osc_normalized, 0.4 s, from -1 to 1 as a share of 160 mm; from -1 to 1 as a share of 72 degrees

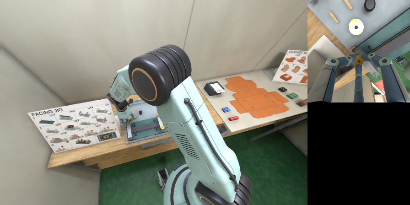R 413 287 101, 0 0 -100, -92 -39 0, 19, tips 0 -16 146, 16 9 146, -16 9 146. Base. Camera 44 192 734, 59 -15 -79, -24 -97 0

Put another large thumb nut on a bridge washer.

[0.001, 0.000, -0.068, 0.000, 0.000, 0.000, 0.94, 0.000, 0.000, 0.000, 0.000, 0.000, 0.000, 0.000, 0.000, 0.000, 0.000, 0.000, 0.000]
